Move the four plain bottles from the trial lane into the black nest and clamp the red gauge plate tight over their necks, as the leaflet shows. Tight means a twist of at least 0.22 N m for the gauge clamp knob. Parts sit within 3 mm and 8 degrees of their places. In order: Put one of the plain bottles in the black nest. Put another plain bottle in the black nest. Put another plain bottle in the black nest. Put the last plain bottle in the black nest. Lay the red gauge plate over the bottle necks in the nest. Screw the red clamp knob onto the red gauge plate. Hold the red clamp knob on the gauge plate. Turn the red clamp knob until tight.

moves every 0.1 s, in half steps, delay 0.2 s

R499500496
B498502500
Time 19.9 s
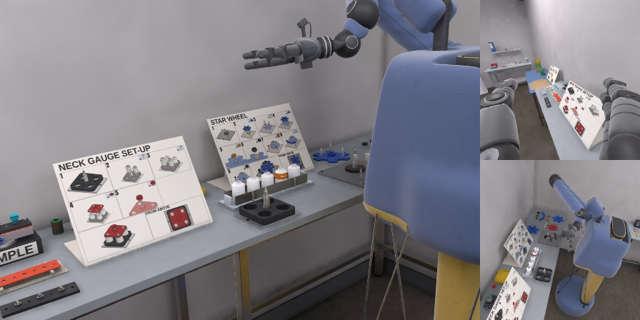C517 R515524577402506479480517597152t500408677i515590678m485590678e613478698

B493507500
B486515500
B478523500
B471529500
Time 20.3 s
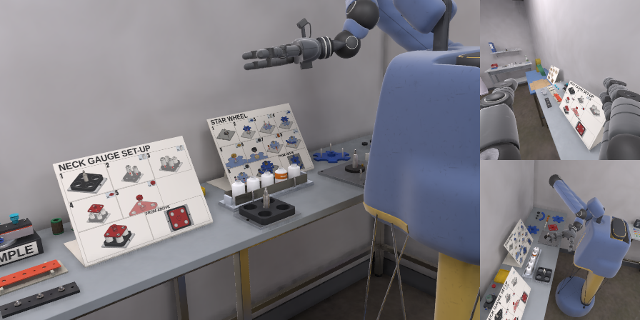C517 R515524575403506479480517596152t500408677i515590678m485590678e613478696

B466535500
B461540500
R500498500 B457545500
B455547500
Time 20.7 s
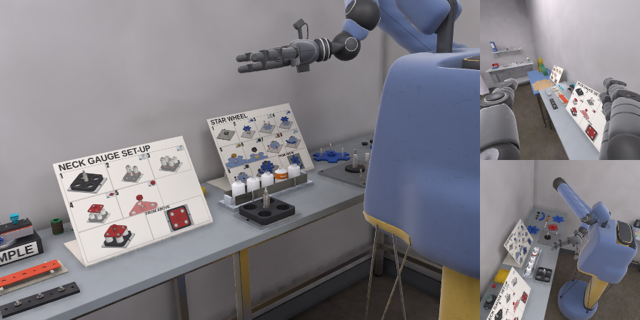C517 R510524556403506479480517597152t500408677i515590678m485590678e608477679

B453549500
B452549500
B452549500
B455546501
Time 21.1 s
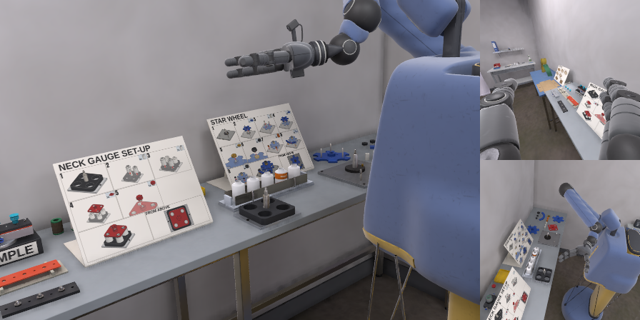C517 R503524529403506479480517597152t500408677i515590678m485590678e602478653

B458544500
B462539500
B468534500
B474528500
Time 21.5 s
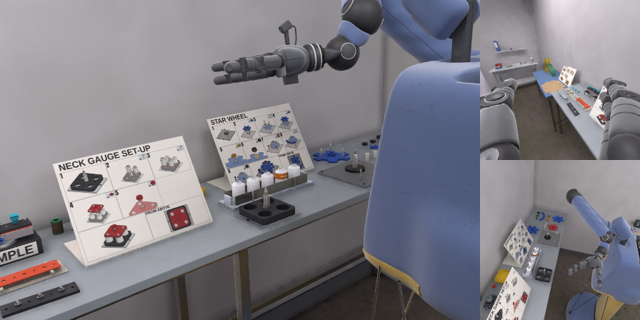C517 R496524502402506479480517597152t500408677i515590678m485590678e595478626

B480520500
B487512500
B495506500
hold
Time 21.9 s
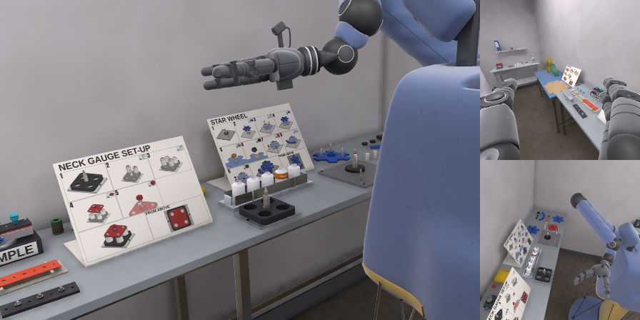C517 R492524487402507479480517597152t500408677i515590678m485590678e591478610

hold
hold
hold
hold
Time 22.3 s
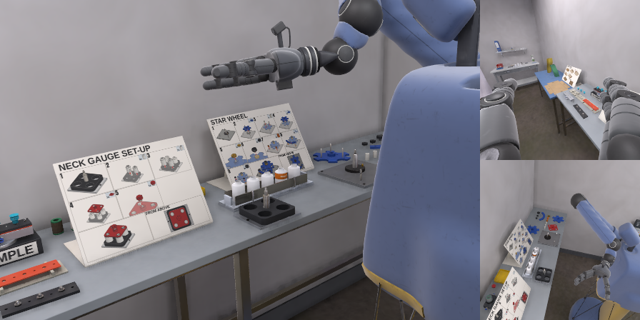C517 R492524488402506479480517597152t500408677i515590678m485590678e590478609

hold
hold
R505512525501500496500t500504500i500496500m500496500
R511526555504500489500t500512500i500488500m500488500
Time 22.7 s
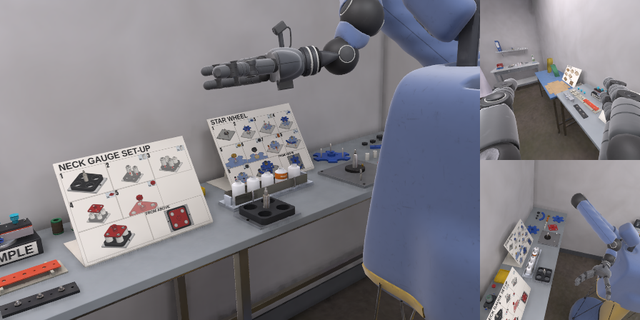C517 R493524487403506479480517597152t500408677i515590678m485590678e590478608

R516536580505500485500
R519542592505500483500t500510499i500490499m500490499
R521544594505500483500t500508499i500490499m500490499
R519544594507500482500t500507500i500489500m500489500
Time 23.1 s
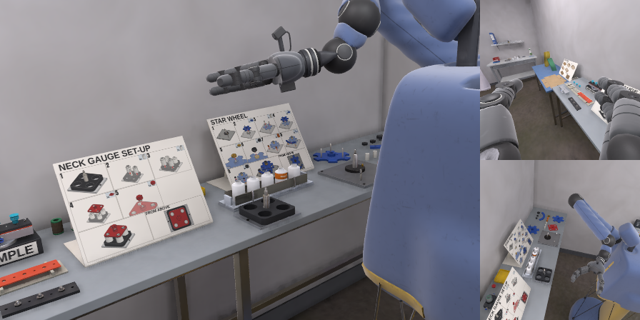C517 R495530500403515479482516597137t500419677i515579679m485579679e597485620

R516544591507500482500t500506500i500488500m500488500e587570584
R516544591506500480500t500506500i500487500m500487500
R517544593506500480500t500507500i500488500m500488500
R517544594506500480500t500508500i500495500m500495500
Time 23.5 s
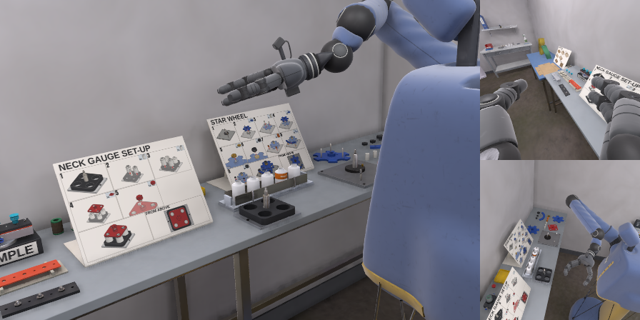C517 R499541522406527480484514598115t500428677i515566678m485566678e613500639

R515544595507500482500t500508500i500495500m500495500
R516544597506500480500t500509500
R517544594504500481500t500502500i500499500m500499500e587550535
R517544594506500480500t500505500i500493500m500493500e586540530
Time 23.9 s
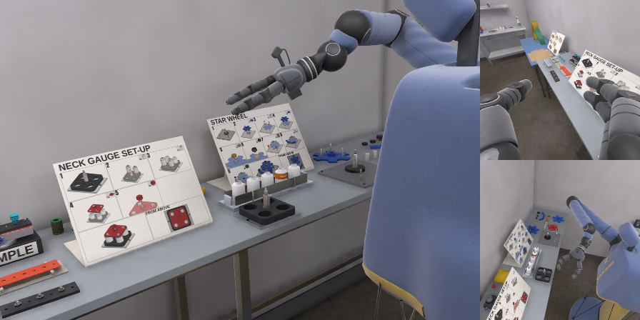C517 R503551543410540482485511598097t500437677i515557678m485557678e631513651

R517544593507500482500t500501500i500499500m500499500e576540523
R515544593507500482500t500504500e571536518
R515544595507502482500t500507500i500496500m500496500
R517542594506502480500t500516499i500489499m500489499
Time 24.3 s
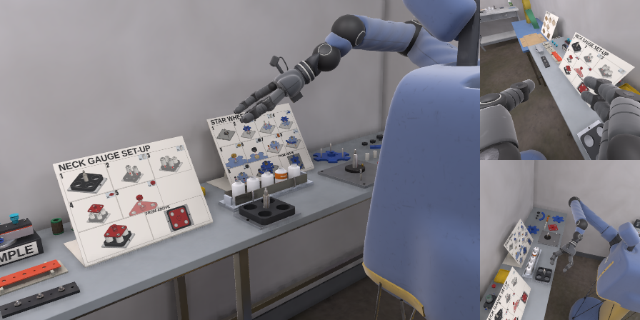C517 R507561564417552483486509599089t500441677i515553678m485553678e648522658

R517544594506500480500t500501500i500501500m500501500
R515544595507500482500
R515544595507502482500
R517544594506502480500
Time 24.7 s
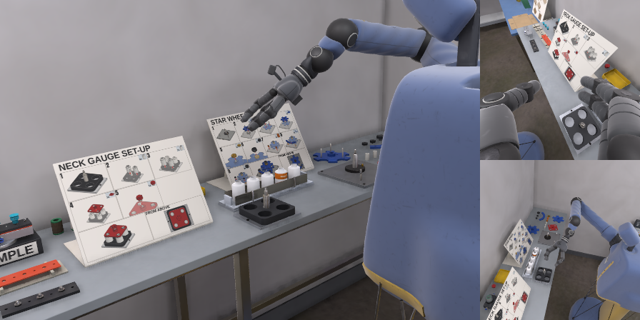C517 R511571585424564486487507599076t500450677i515549678m485549678e660528660

R517544594506500480500e533506501
R515542595507500482500e526500499
R515544595507502482500e518504500
R515544595509502482500
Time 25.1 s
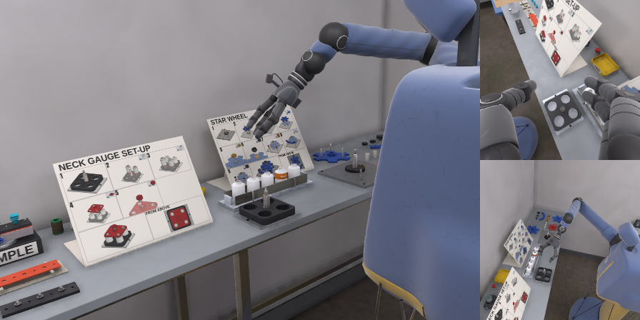C517 R514582607433574488488504599086t500445677i515554678m485554678e668531661

R517546594507502482500
R517546593507502484500
R516550591507500484500
R516556587507500484500
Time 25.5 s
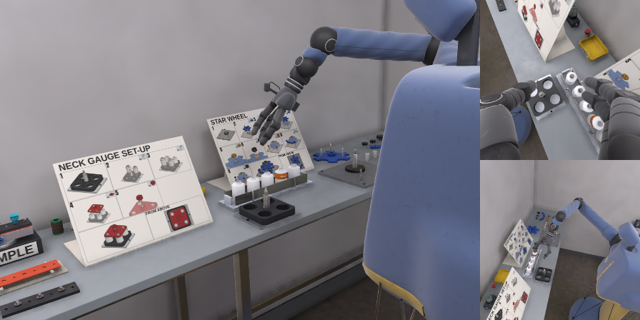C517 R518592628443582492489502599087t500445677i515554678m485554678e671532661

R512564577507502482500
R510568569508502480500
R505560546509502482500
R503548524507502484500e465494499
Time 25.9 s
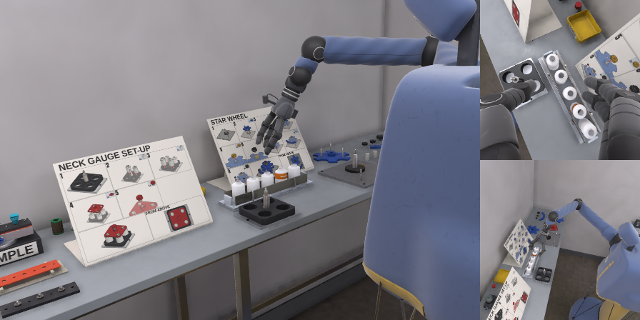C517 R521606647453588495489500599087t500445677i515554678m485554678e669535662

R502524508e479494498
R500504500504500497500e492500500
hold
hold
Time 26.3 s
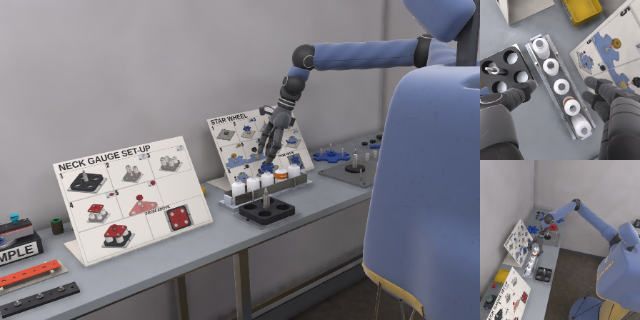C517 R522615653461592498489497599087t500445677i515554678m485554678e664534662

R499498496
hold
R499496494
R498494492
hold
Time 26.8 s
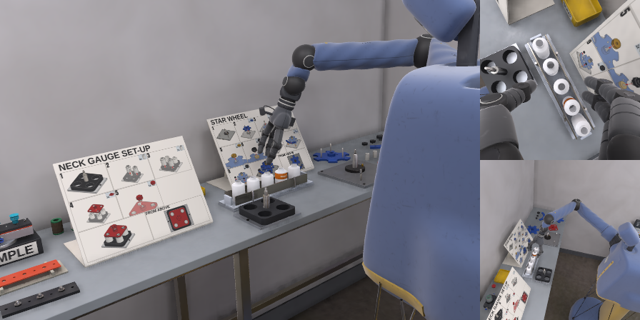C517 R522615653461592499489497599087t500445677i515554678m485554678e663534662

hold
hold
R498524500t500505500i500495500m500495500
R499552506e497528505
R500572508i500495500m500495500e498514502
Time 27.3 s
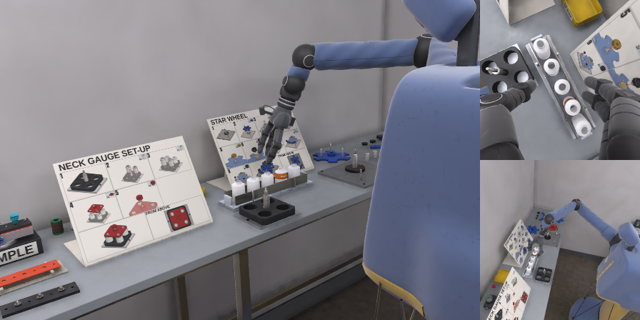C517 R522614652461592499489497599087t500445677i515554678m485554678e663534662

R500574508t500505500i500495500m500495500e500498500
R500562502t500505500i500495500m500495500e500498500
R502544500t500505500i500495500m500495500e498504500
R502522498t500505500i500495500m500495500
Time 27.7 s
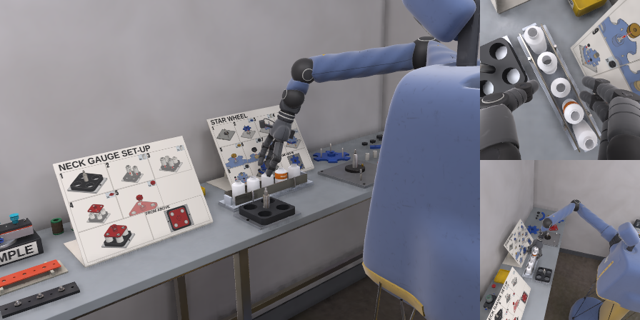C517 R522628654461592498489497599076t500450677i515549678m485549678e662536662

Rt500505500i500495500m500495500
Rt500505500i500495500m500495500
Rt500505500i500495500m500495500
Rt500505500i500495500m500495500
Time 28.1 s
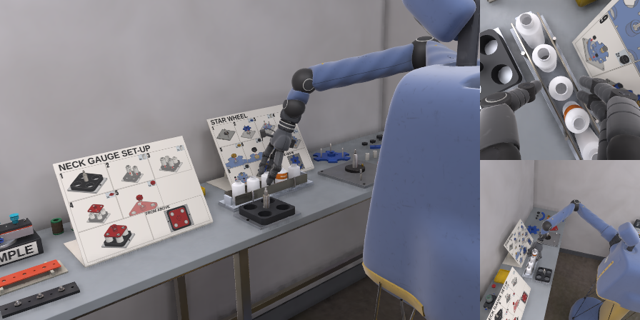C517 R522635654461592499489497599064t500456677i515543678m485543678e662536662

Rt500505500i500495500m500495500
Rt500505500i500495500m500495500
Rt500505500i500495500m500495500
Rt500505500i500495500m500495500
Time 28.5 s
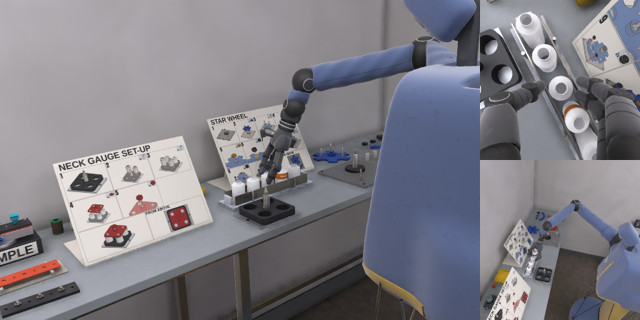C517 R522635654461592499489497599053t500462677i515538678m485538678e662536662

Rt500505500i500495500m500495500
Rt500505500i500495500m500495500
Rt500505500i500495500m500495500
Rt500505500i500495500m500495500
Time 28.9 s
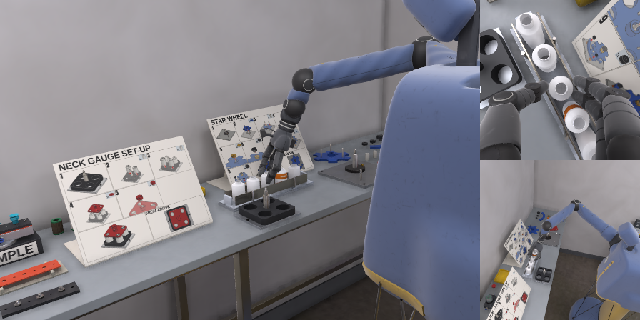C517 R522635654461592499489497599042t500468677i515532678m485532678e662536662

Rt500501500i500495500m500499500
Rt500502500i500499500
Rt500507498i500496499m500495499
Rt500513495i500493497m500490497
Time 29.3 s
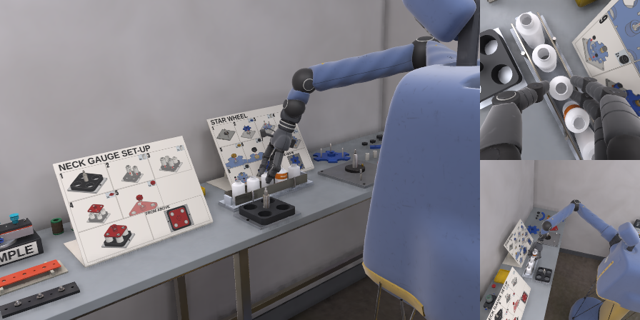C517 R522635654461592499489497599035t500471677i515527678m485529678e662536662

Rt500516494i500489496m500487496
hold
R500494498i500488497
R500470498
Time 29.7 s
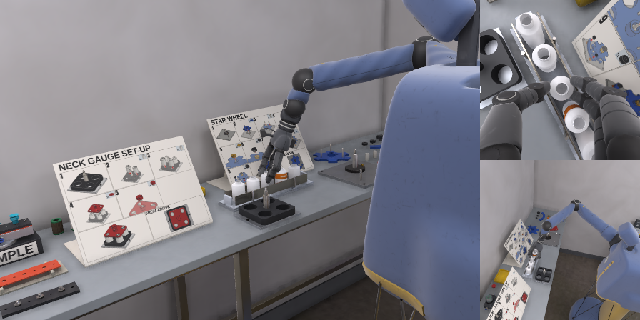C517 R522635654461592499489497599032t500473676i515527678m485528678e662536662

R499442496
R499418494
R495408487500502500500
R485426458500508502500
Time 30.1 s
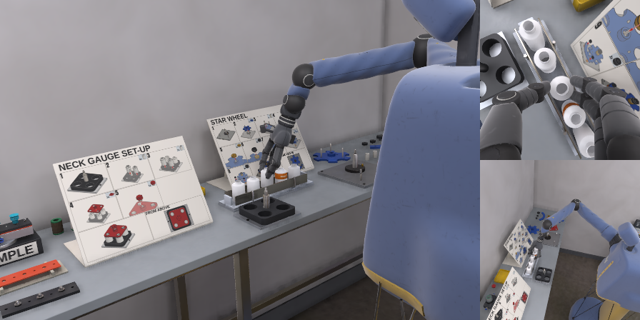C517 R522629655461592499489497599031t500473676i515527678m485528678e663533662

R473458428500514502500
R465482409501520504500e460482494
R464494403501520506500e456488495
R468498400501520506500
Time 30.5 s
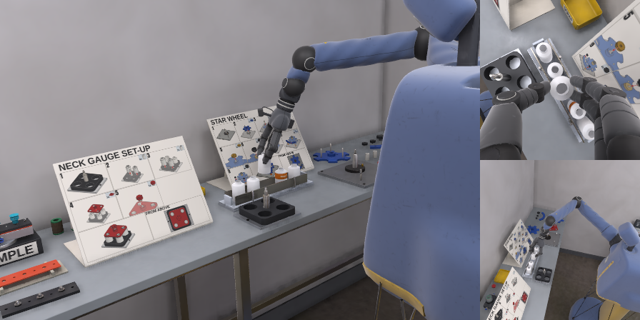C517 R519614646460591501494496600031t500473676i515527678m485528678e660526660

R468496402501520506500
R466498403501520506500
R466502405501518506500
R474516422501514504500
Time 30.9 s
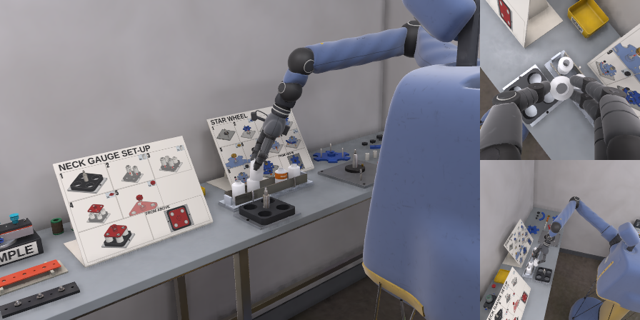C517 R512614626456590509510496599031t500473676i515527678m485528678e648522658

R481532445501510504500
R490548469500506502500
R498556488e483534506
R501552496
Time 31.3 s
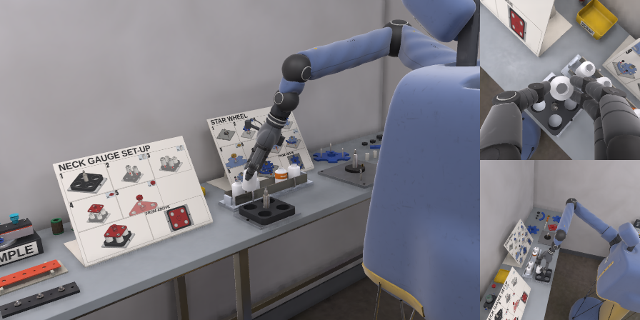C517 R507617610455588514522495598031t500473676i515527678m485528678e634522655

R502542498
R499522496
R500506498
hold
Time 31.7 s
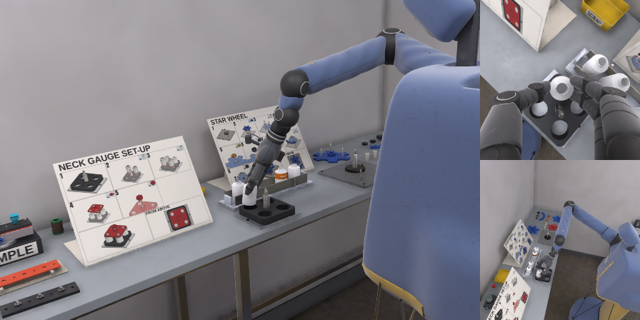C517 R506629609455588514523496597031t500473676i515527678m485528678e631528656

hold
hold
hold
hold
R500498498
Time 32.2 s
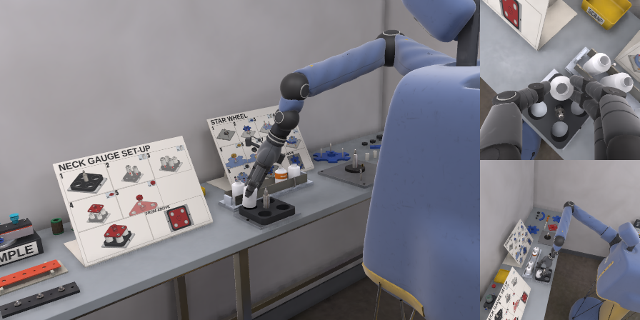C517 R506630609455588514523496597031t500473676i515527678m485528678e631529656

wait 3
R497498496
R495498495502500498500
R496500493
R499502494
R503502495
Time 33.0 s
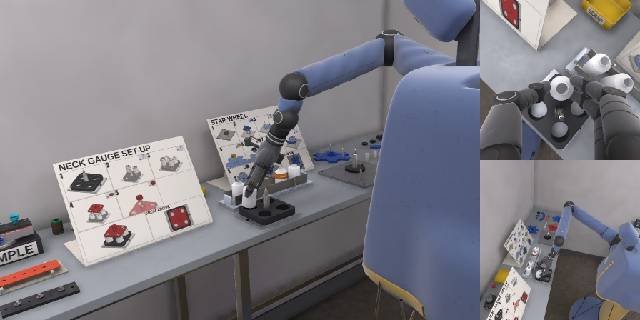C517 R506630609455588515523495597031t500473676i515527678m485528678e630529656

R507504496
R507506496
R507506494
R507506494
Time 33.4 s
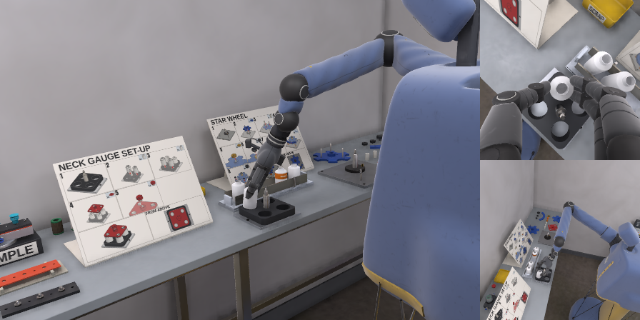C517 R507631608455588515523495597031t500473676i515527678m485528678e629529656

R505506497
R500508498499500496500
R494506499498500490500
R489506498498500488500
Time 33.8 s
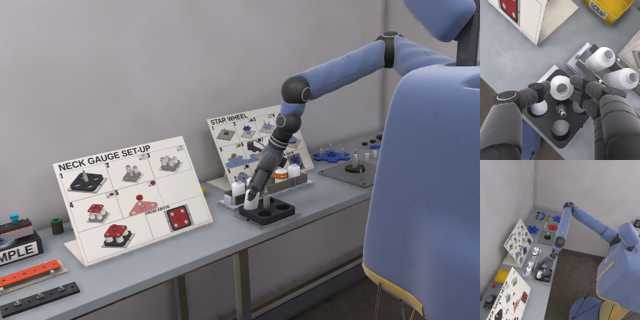C517 R508633608456588515522495597031t500473676i515527678m485527678e630530657

R489506498498500490500
R492506500498502490500
R492506500498500490500
R491506498498500490500
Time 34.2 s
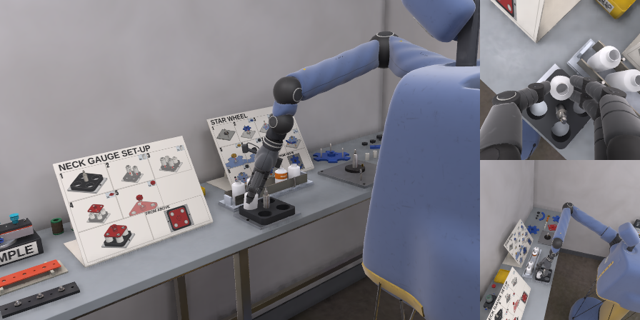C517 R506635608462592513522495597031t500473676i515527678m485527678e625530655

hold
R498500498
hold
Rt500513496i500487496
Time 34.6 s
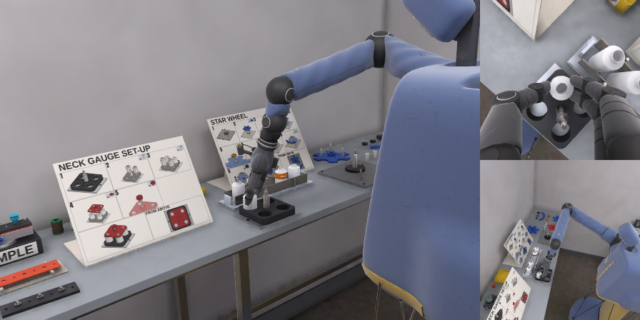C517 R505636608467594512522495597031t500473676i515527678m485527678e621529654

Rt500512496i500489496m500490497
Rt500505499i500495499m500495499
Rt500499500i500501500m500501500
Rt500499500i500502500m500502500
Rt500498500i500503500m500503500
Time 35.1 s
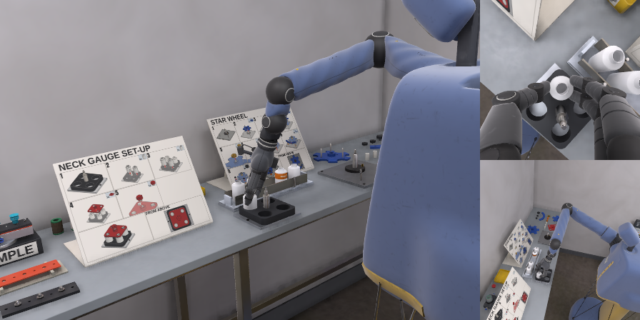C517 R505636608467594512522495597032t500472676i515527678m485527677e621529654

R500478500t500497500i500504500m500504500
R499448506t500489500i500510500m500510500
R504430528501502504500t500483500i500516500m500516500
R508434558502504512500m500513500e568476513
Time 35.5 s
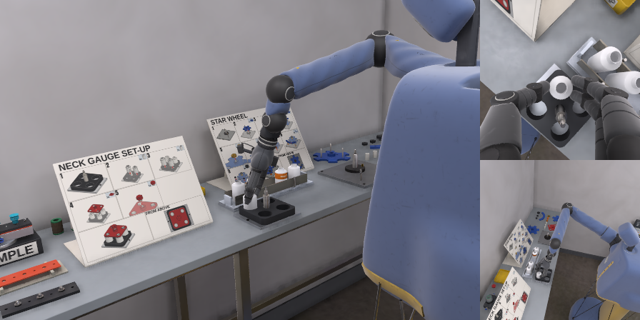C517 R505634609467594512522495597039t500469676i515531678m485531678e621529654

R512454581504504518500
R514476597506506519500
R512496602506506519500
R510504598504506520500
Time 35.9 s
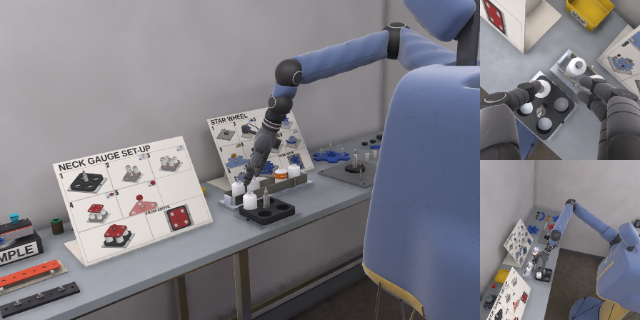C517 R507622623459590515525495597068t500454676i515545678m485544678e634523656

R511514575504504518500
R508520547505504515500
R504516520
R500506502501500504500
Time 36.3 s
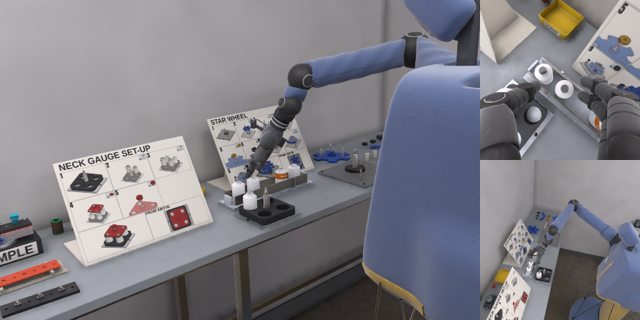C517 R509624642449584519530496595069t500453676i515545678m485545678e652532661

R497500496500500502500
R499498496
hold
hold
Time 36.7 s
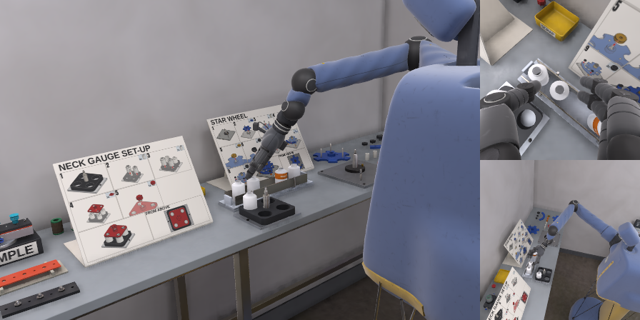C517 R509625644447582520530496595069t500453676i515545678m485545678e655536662

R500522498t500505500i500495500m500495500
R500544498
R500550498t500505500i500495500e497532505
R500538498t500505500i500495500m500495500e501524504
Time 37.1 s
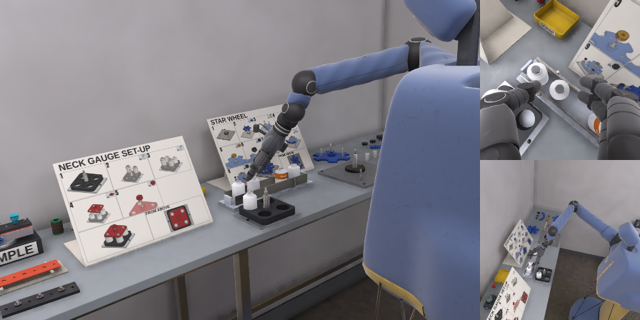C517 R509629644447582520530496595065t500455676i515544678m485543678e655537662

R499522496t500505500i500495500m500495500
Rt500505500i500495500
Rt500505500i500495500m500495500
Rt500505500i500495500m500496500
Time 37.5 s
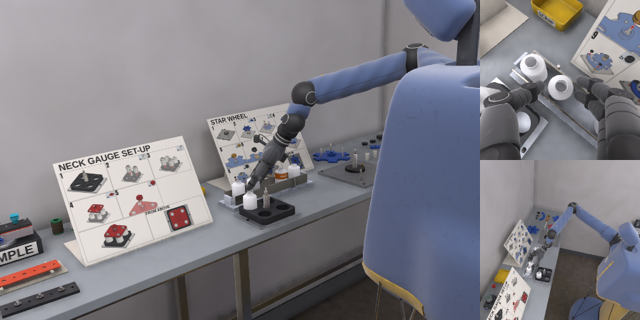C517 R509636644447582520530496595054t500461677i515538678m485538678e655542663

Rt500505500i500495500m500496500
Rt500505500i500495500m500496500
Rt500505500i500495500m500496500
Rt500505500i500495500m500496500
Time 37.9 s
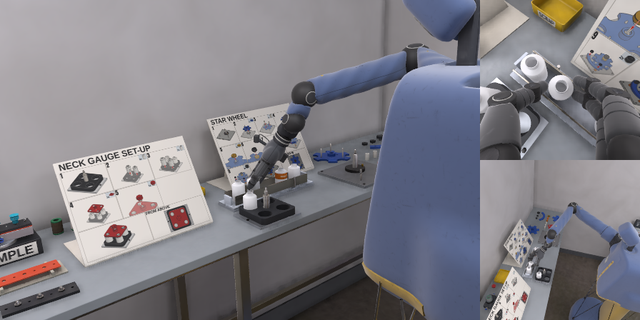C517 R509636644446582520530496595043t500467677i515532678m485533678e654542663

Rt500505500i500495500m500496500
Rt500499500i500499500m500501500
Rt500505498i500496498m500497499
Rt500511496i500492497m500492498
Rt500516495i500489497m500489497
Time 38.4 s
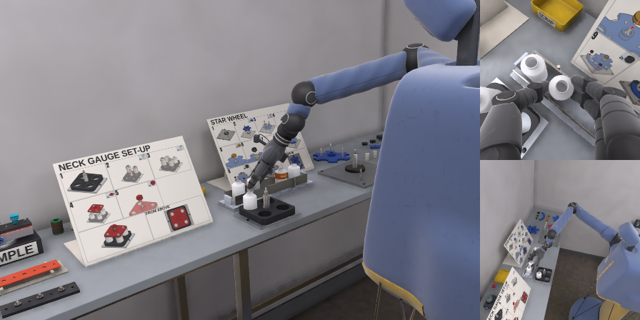C517 R509636644446582520530496595036t500471677i515528679m485530678e654542663

hold
Rm500489497
R499492496t500513496i500489497
R499466496
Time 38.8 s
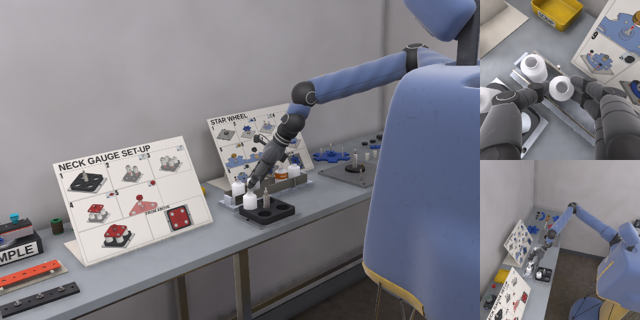C517 R509636644446582520530496595033t500473676i515527678m485530678e654542663

R501440496500502500500
R503438487500510500500
R506452478502520500500
R505472474502530500500
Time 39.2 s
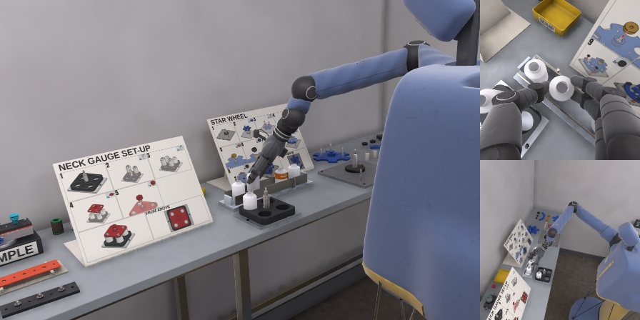C517 R509630644446582520531497595033t500473676i515527678m485529678e655538662

R505486474502536500500
R507496474504538499500e433464483
R507498472504538499500e422460477
R506496470504538499500e416444468
